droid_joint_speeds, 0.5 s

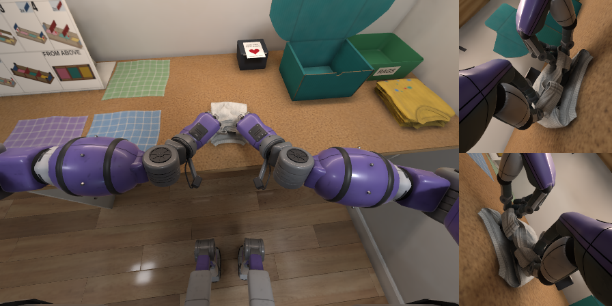R joints 69 49 -81 131 -24 -56 52, 472 -52 40, 65 0 -76, 57 66 48, 0, tips 16 42 122, 21 59 125, 4 56 124, -13 53 122. L joints 85 51 -98 131 -25 -58 64, 474 59 40, 65 0 -76, -56 67 -48, 0, tips 16 -44 122, 21 -57 125, 4 -53 124, -12 -52 121. Torso joints 364. Base. Head 0 62. Camera 170 0 444, 47 0 -88, 0 -100 0

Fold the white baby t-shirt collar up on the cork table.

[-0.05, 0.04, 0.00, 0.03, -0.09, 0.01, 0.03, 0.85, -0.004, -0.035, 0.009, 0.001, 0.022, 0.007, -0.001, 0.013, 0.003, 0.000, 0.016, 0.000, -0.05, 0.05, -0.01, 0.03, -0.11, 0.00, 0.03, 0.88, -0.002, 0.037, 0.010, 0.001, -0.020, 0.007, 0.000, -0.013, 0.003, 0.000, -0.018, 0.000, 0.000, 0.000, 0.000, 0.000, 0.00, 0.00]
